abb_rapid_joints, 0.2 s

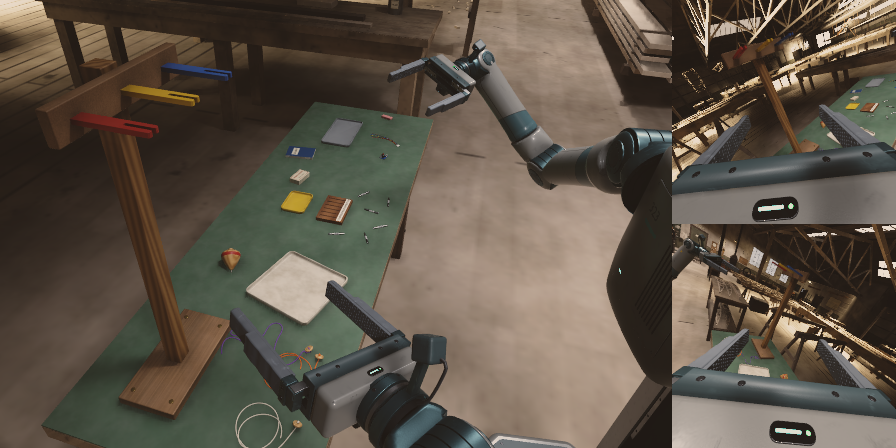R joints 0 54 49 99 122 -79 118, 496 -548 466, 69 72 -7, 70 -64 30, 128. L joints 35 31 1 125 -110 66 -18, 647 193 481, 70 -71 -7, -71 -67 -22, 128. Torso joints 743. Camera 554 590 921, 8 -79 -61, -99 -12 3
T_ROB_R: MoveAbsJ [0.0,54.5,48.6,99.0,122.3,-79.3,118.4], vmax, fine, tool0;
T_ROB_R: g_MoveTo 128.0;
T_ROB_L: MoveAbsJ [34.5,30.9,1.1,125.1,-110.2,65.6,-18.1], vmax, fine, tool0;
T_ROB_L: g_MoveTo 128.0;
Set_torso [742.8];

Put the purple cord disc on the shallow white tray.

T_ROB_R: MoveAbsJ [0.0,54.5,48.5,98.9,122.3,-79.4,118.4], vmax, fine, tool0;
T_ROB_L: MoveAbsJ [34.6,30.9,1.0,125.1,-110.2,65.7,-18.0], vmax, fine, tool0;
T_ROB_L: g_MoveTo 115.0;
